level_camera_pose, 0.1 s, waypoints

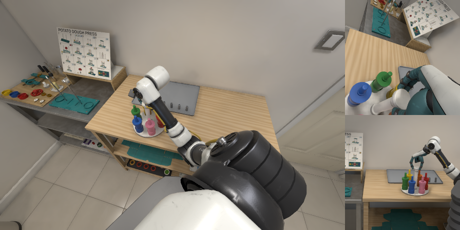R -136 472 468, -1 100 0, -68 0 73, 33, tips 15 21 124, 23 69 125, 7 70 125, -10 43 56, -22 42 51. Base. Head -44 50. Camera 648, 0 77 64, 100 -1 0
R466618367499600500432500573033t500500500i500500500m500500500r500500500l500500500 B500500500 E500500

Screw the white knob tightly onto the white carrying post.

R466618367500600500468500595019t501512498i500494498m500495499r501499501l501499501 E503498
